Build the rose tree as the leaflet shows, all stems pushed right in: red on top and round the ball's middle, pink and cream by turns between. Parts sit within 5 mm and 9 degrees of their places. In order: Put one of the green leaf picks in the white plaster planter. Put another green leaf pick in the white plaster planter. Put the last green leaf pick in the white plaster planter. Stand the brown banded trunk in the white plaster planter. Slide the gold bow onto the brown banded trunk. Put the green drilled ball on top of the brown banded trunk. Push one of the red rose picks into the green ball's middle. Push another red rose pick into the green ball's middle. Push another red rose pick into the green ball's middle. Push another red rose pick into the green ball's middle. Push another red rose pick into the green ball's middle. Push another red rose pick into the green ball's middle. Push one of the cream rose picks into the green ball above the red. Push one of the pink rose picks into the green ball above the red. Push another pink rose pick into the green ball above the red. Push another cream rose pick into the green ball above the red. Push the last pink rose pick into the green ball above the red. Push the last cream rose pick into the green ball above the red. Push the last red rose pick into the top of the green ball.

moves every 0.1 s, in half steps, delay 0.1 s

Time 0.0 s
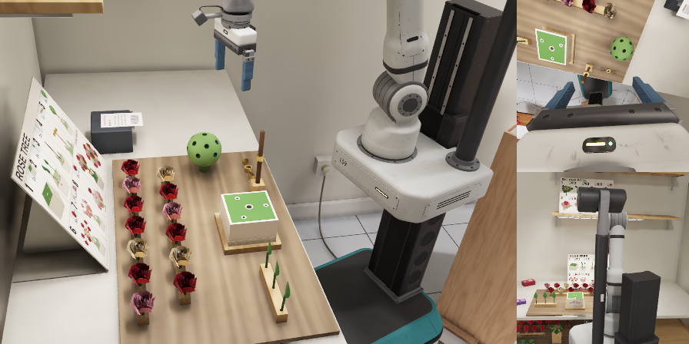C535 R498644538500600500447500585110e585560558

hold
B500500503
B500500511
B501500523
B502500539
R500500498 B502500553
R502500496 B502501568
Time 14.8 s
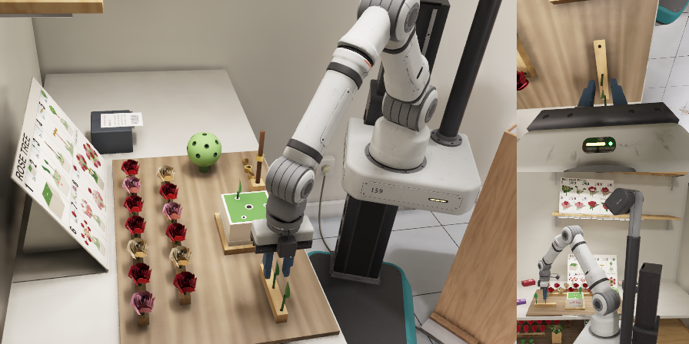C535 R526703441500600500597500523028e569584498

hold
hold
R500498500500500500472
hold
hold
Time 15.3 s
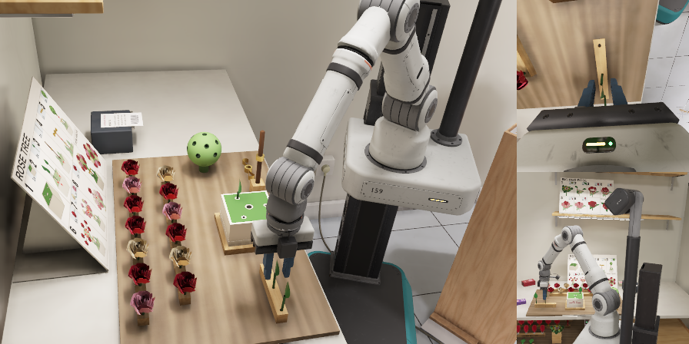C535 R526703441500600500597500523028e569584498

hold
hold
hold
hold
R502492502
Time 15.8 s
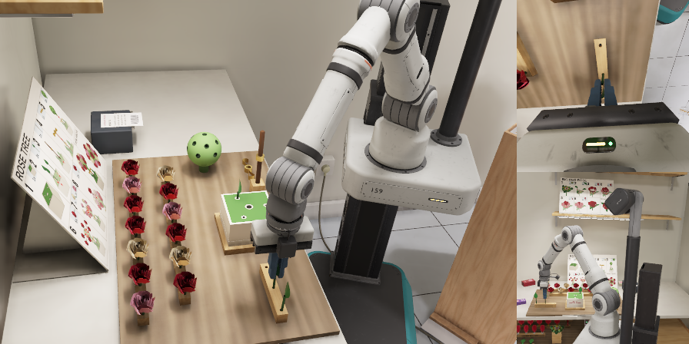C535 R526703441499600500597501523005e569584498

R502482502
R502468502
R503460506
R499454528500500498500
R497454559498500500500
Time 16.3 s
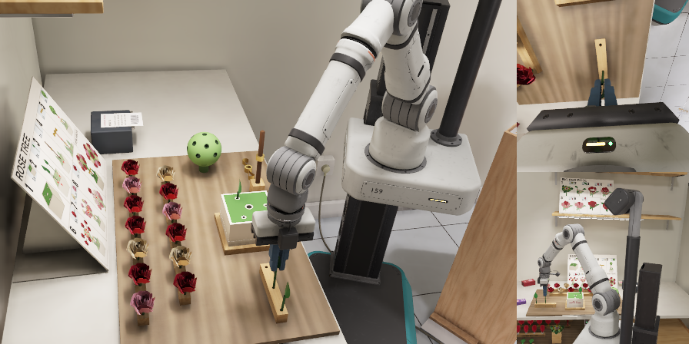C535 R526697442500600500597500523005e570581500

R492450586
R491450598498500502500
R490450604
R492452606500500502500
R490454608500500502500
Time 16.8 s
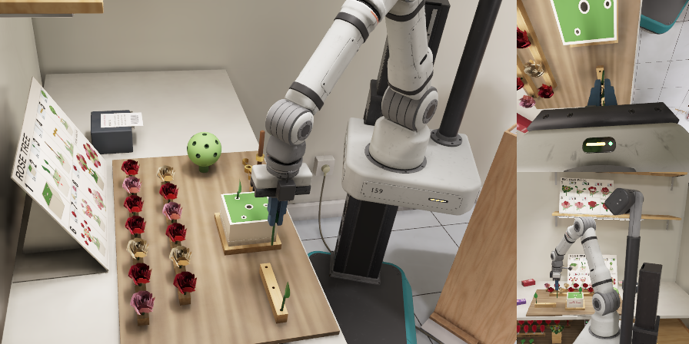C535 R524685464498600497597502523005e576570516

R490458606
R490466604500500502500
R491476596
R492492571500500502500
R495502545
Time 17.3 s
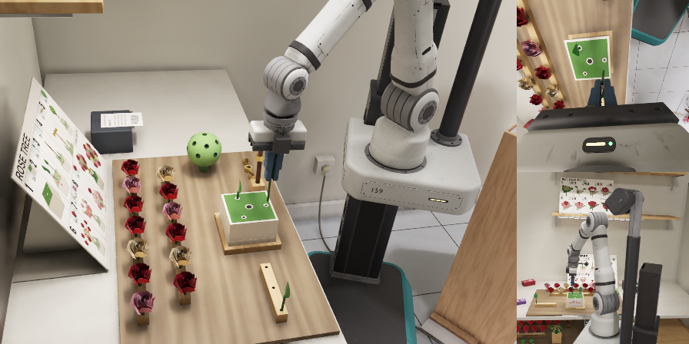C535 R522676489497600496597504523005e584562533

R496506521500500500500
hold
hold
hold
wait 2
R502508496
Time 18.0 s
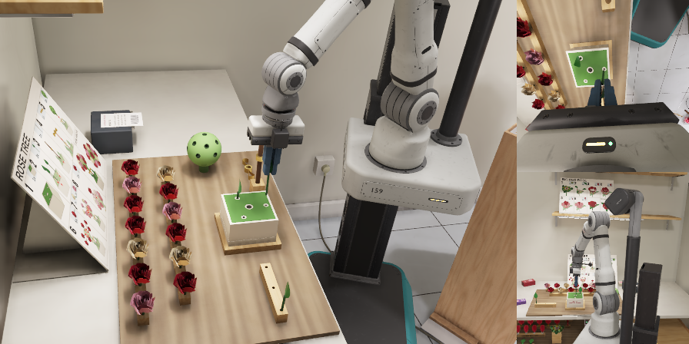C535 R522677493497600496597504523005e585562536

R501516492
R501522492
R501520494
R502522498
R500526500
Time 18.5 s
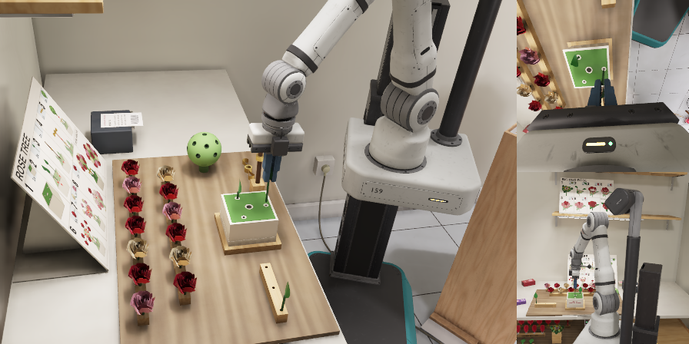C535 R522681491497600496597504523005e583563534

R500536500
R500544500
R500552500
R500550500
R500540500
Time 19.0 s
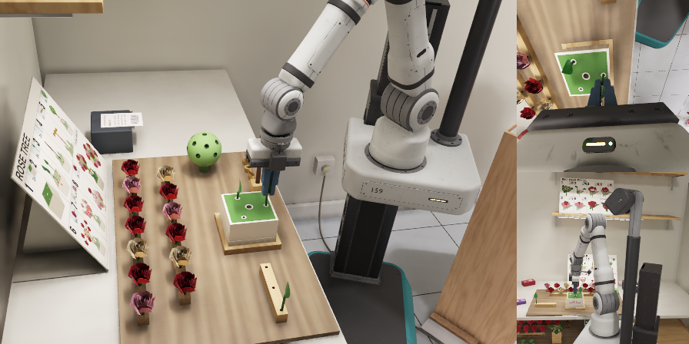C535 R522693492497600496597504523005e576566529

R500528500
R500514500
hold
hold
R500506500500500500511
hold
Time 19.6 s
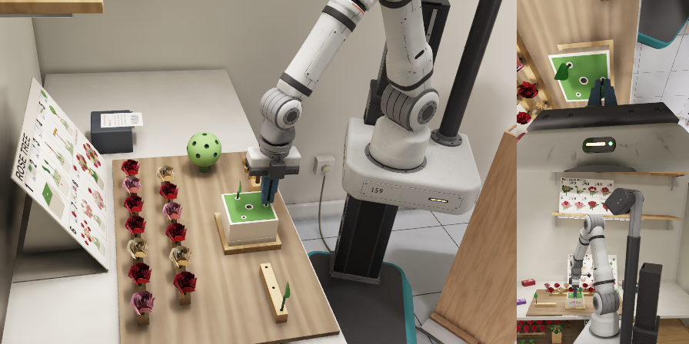C535 R522695492497600496597504523005e574567528

hold
hold
R502494496
R503488488
R506486467500500500512
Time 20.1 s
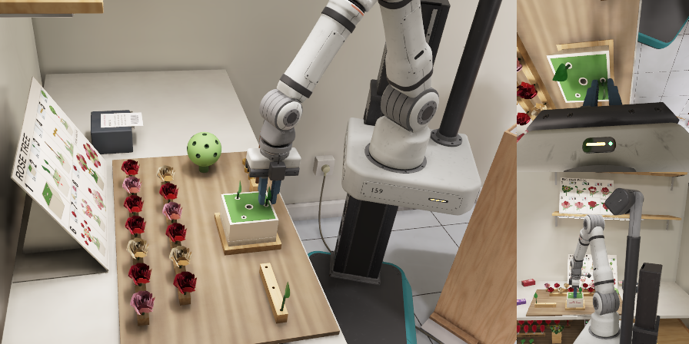C535 R522696491497600496597504523016e574567528

R513490440500500498500
R520500415502500496500
R523506403
R522510397502500498500
R516512393502500498500
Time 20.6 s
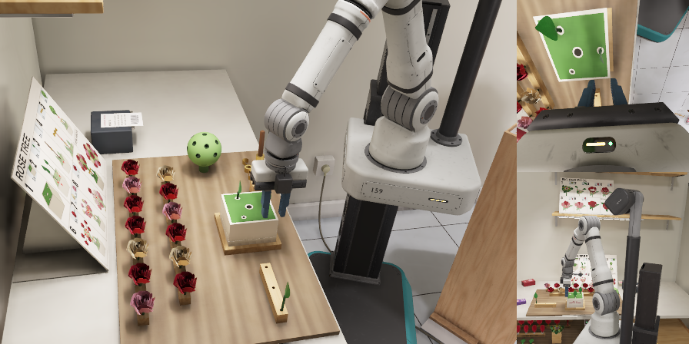C535 R526695473498600497597502523028e574570517

R510516392502500498500
R504518393502500498500
R504520395
R504520393
R506520397500500500500
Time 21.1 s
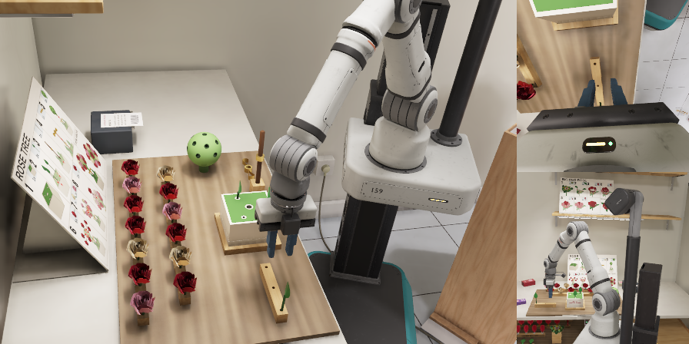C535 R528699446500600500597500523028e571581500

R505516405
R505514425
R504510449
R503504471
hold
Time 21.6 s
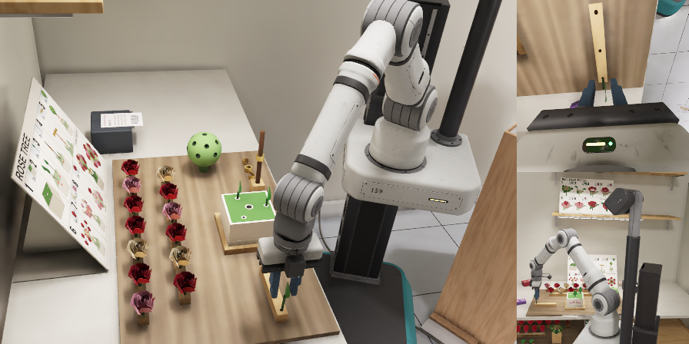C535 R529703427500600500597500523028e570590490

R500500498
hold
hold
hold
R500498500500500500472
hold
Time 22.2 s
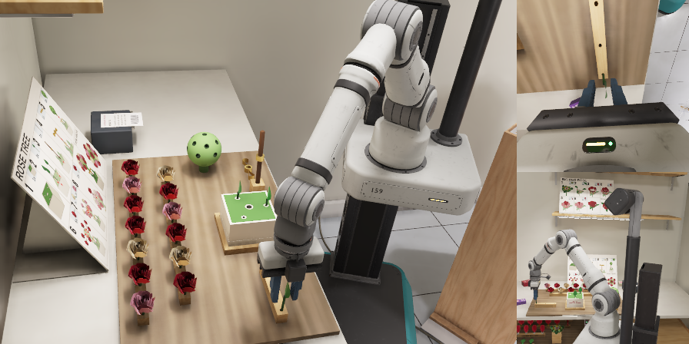C535 R529703426500600500597500523028e570590490

R500500500
hold
hold
hold
R500496502
R500486502
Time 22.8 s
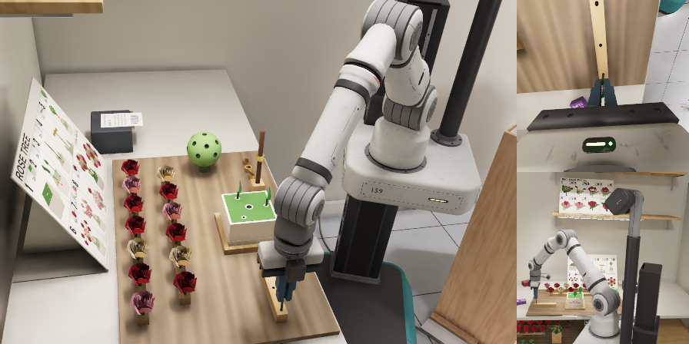C535 R529703426499600500597501523005e570590490

R500474500
R500464500
R496460515
R486460538
R475462565
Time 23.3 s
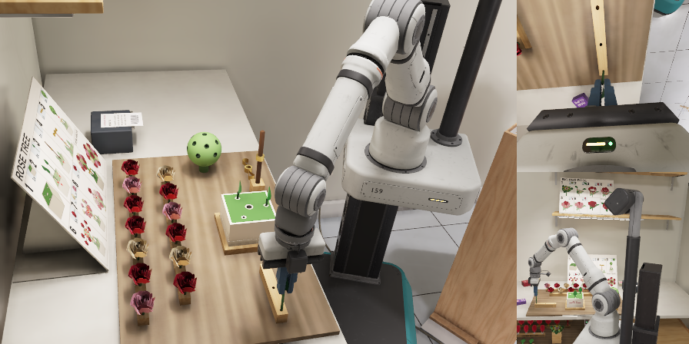C535 R529697427500600500597500523005e571587492

R469460582498500500500
R466460591
R465460593
R465462593
R465464593500500502500
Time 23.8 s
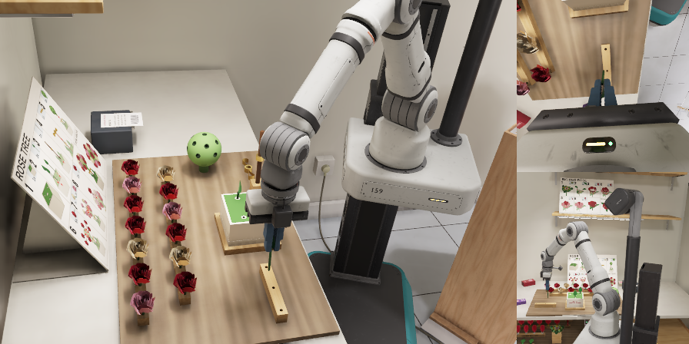C535 R522687447500600498597501523005e571577507

R465464595
R465464597
R467470593500500502500
R470476584498500502500
R476484567498502502500
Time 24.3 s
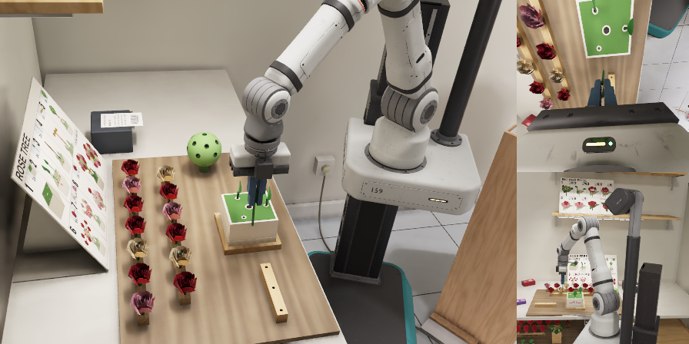C535 R513678470499600498597502523005e573569522

R483496546498502504500
R491504525
hold
hold
hold
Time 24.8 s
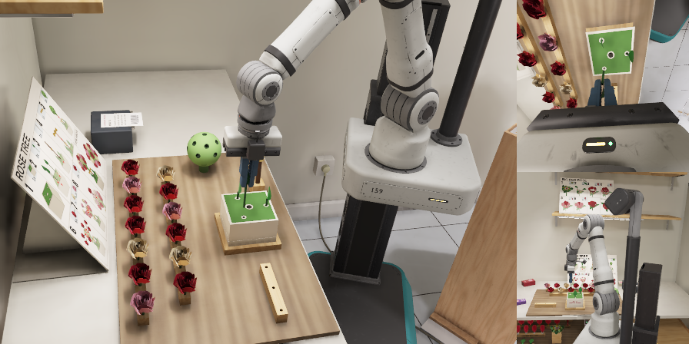C535 R509677481496600496597504522005e574567527

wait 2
R502514496
R501528494498500498500
R501534494
R500532498
R502536500
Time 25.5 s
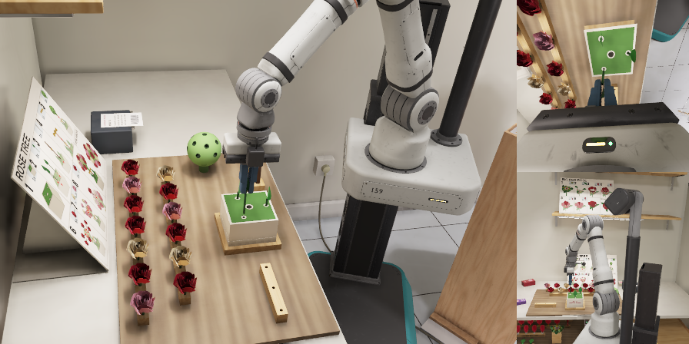C535 R509682480497600496597504522005e571569525

R502544500
R500552498
R500550498
R500540500
R500528500
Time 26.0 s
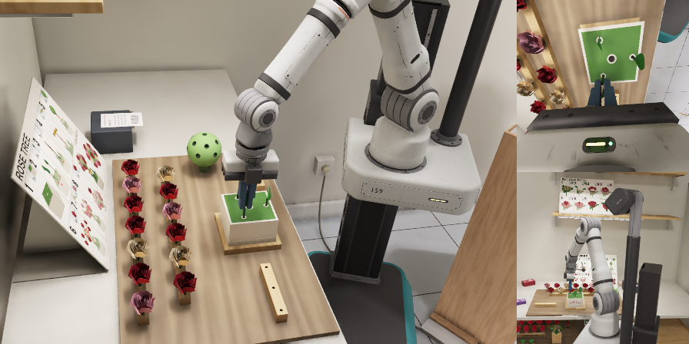C535 R509693480497600496597504522005e566572521

R500514500
hold
hold
R500504500500500500511
hold
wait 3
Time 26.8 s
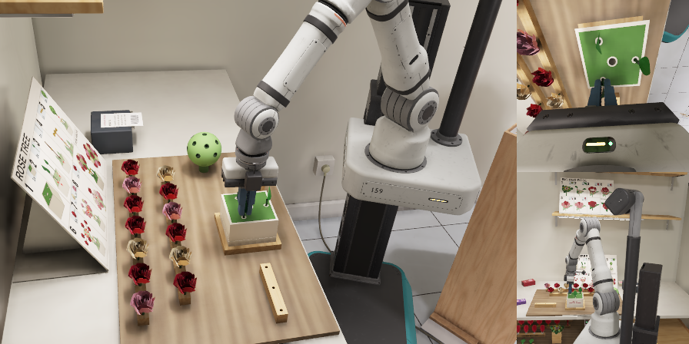C535 R509695480497600496597504522005e566573521

hold
R500490500
R498478504
R497456512
R499432526
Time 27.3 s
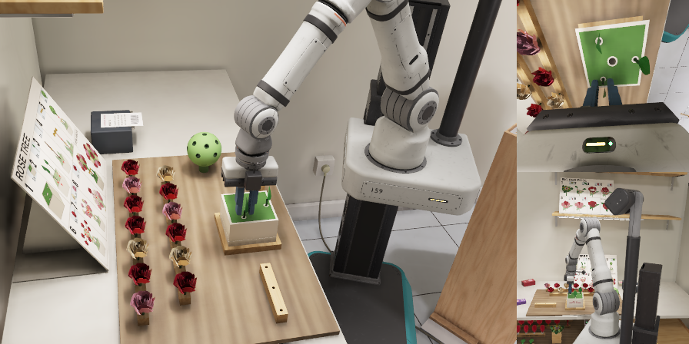C535 R509693480497600496597504522016e567571523

R499420546502500500520
R505428574504498498500
R511454595
R521486608504500496500
R527510614505500495500
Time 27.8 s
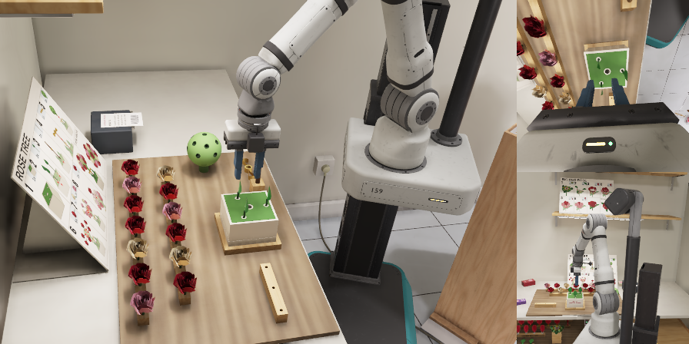C535 R510678497498600497597503523036e578564536

R527522614
R525526610
R522528604
R518524584
R513518559
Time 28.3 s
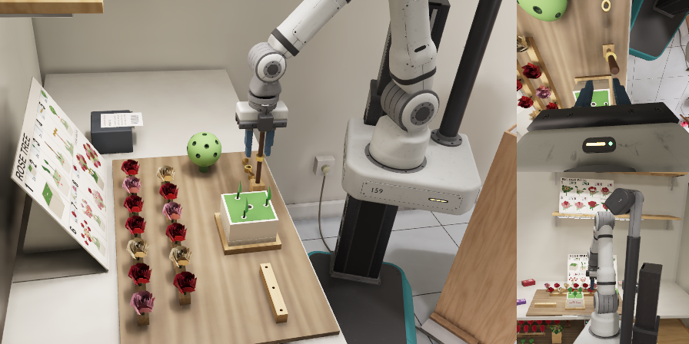C535 R516683521500600498597501523036e581562543

R508510533502500500500
hold
hold
hold
hold
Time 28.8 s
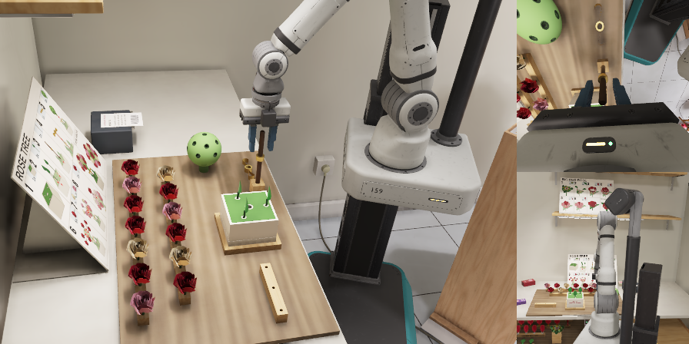C535 R518685530500600499597500523036e582561546

hold
R500500500502500500464
hold
hold
hold
hold
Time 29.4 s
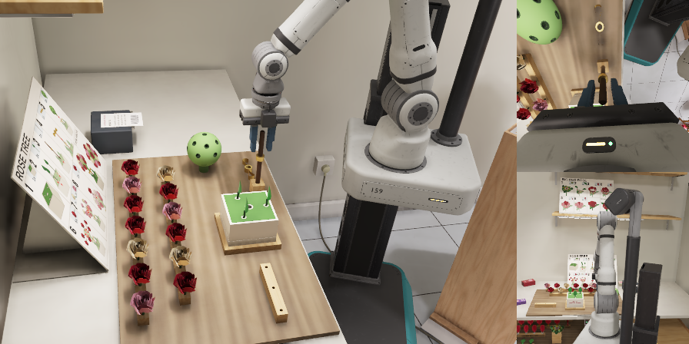C535 R518686530500600500597500523020e582561545

hold
hold
hold
R500492500
R500478500
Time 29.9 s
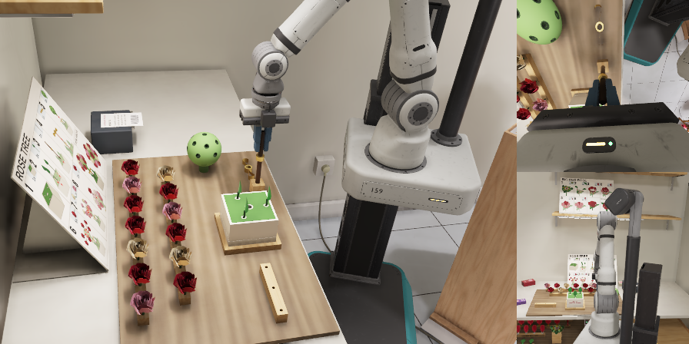C535 R518685530500600500597500523011e582561545

R500460500
R498444500
R496438484
R493440457
R490446429
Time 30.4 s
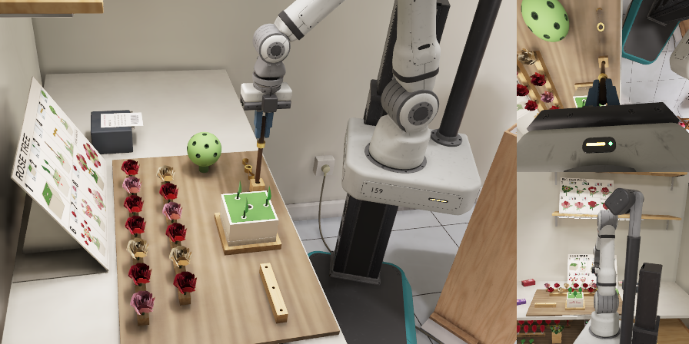C535 R518674528500600500597500523011e589559547

R488450415
R485452409
R485454407
R483462409
R482470418
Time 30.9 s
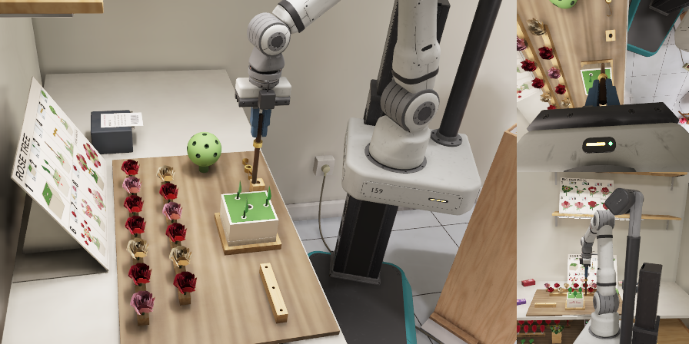C535 R514661504500600501597500523011e588560541

R482484434
R487496455
R493504477
R497502490498500500500
hold
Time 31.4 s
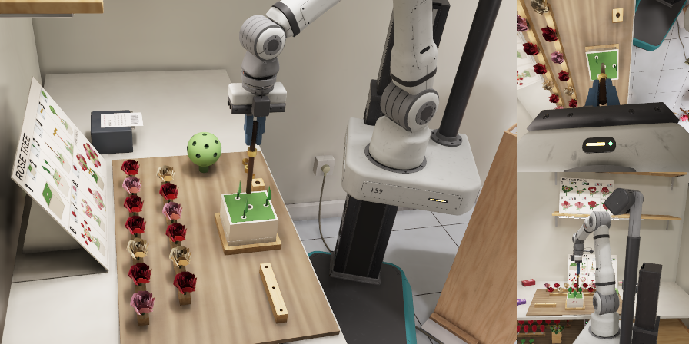C535 R511659493500600500597500523011e584562537

hold
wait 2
R503508490
R506518481
R508524479
R504524485498498500500
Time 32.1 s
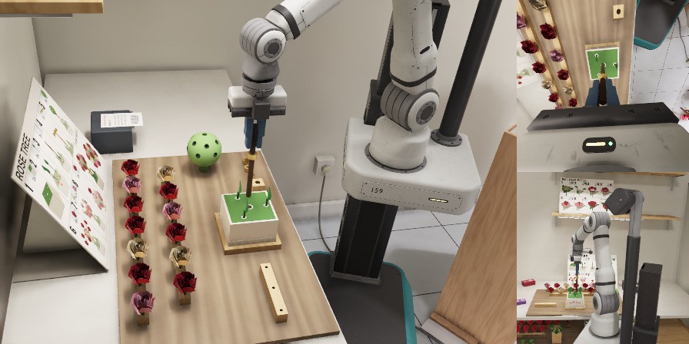C535 R512661491500600500597500523011e582562535

R501524494
R500526500
R500534500
R500544500
R500552500
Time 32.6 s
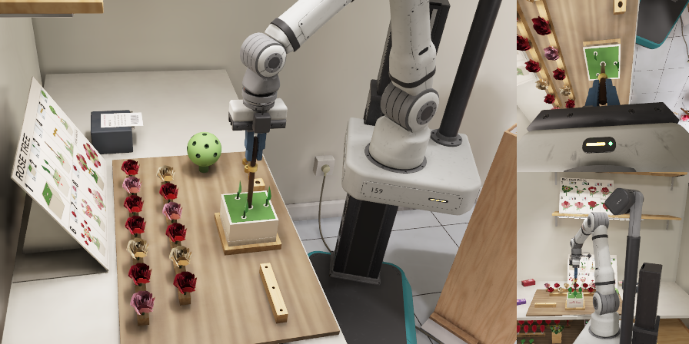C535 R512668490500600499597500524011e579564533

R500548500
R500538500
R500526500
R500514500
hold
